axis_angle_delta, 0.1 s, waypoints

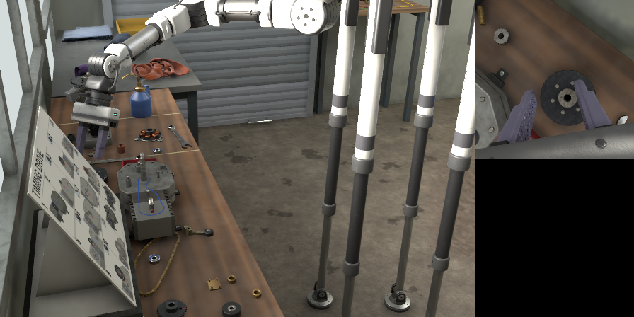R 828 196 90, 19 41 -89, 91 -42 0, 47. Base. Camera 491 1485 690, -3 -90 -43, -100 3 0

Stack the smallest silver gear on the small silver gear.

position: -0.5 5.9 -0.7; rotation: 0.02 -0.02 1.00 25.3
base: 0.0 0.0 0.0
